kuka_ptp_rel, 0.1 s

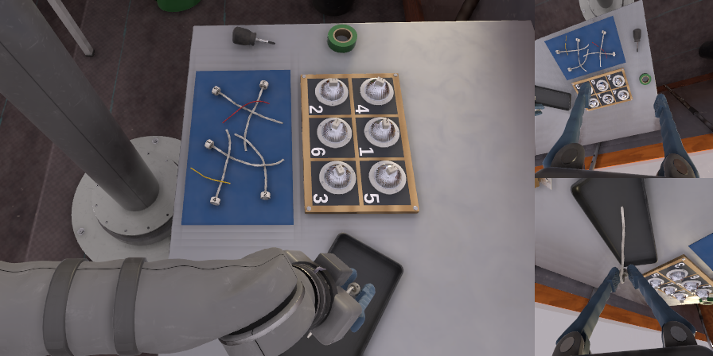R joints 72 11 -83 51 102 -61 -33, 727 20 118, 27 44 -85, -96 15 -23, 15. L joints -24 126 22 124 138 -81 78, 404 338 328, 0 0 -100, -20 98 0, 124. Camera 701 -111 688, -27 30 -91, 79 62 -3

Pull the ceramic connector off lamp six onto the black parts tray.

R: PTP_REL {A1 -0.95, A2 -1.30, A3 0.12, A4 -1.85, A5 -0.56, A6 1.00, A7 -1.12}
R: GRIP(0.0)
